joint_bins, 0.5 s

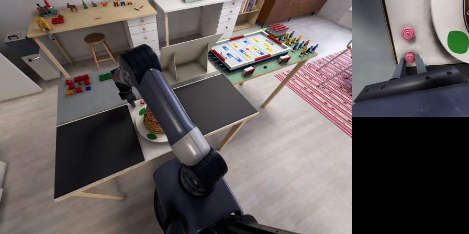R joints -17 59 63 0 58 94, 602 163 22, -1 0 -100, -97 -22 1, 27. Torso joints 482. Base. Camera 6 126 694, 50 -22 -84, -40 -92 0

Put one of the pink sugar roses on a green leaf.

128 119 128 128 137 128 56 128 128 128 128
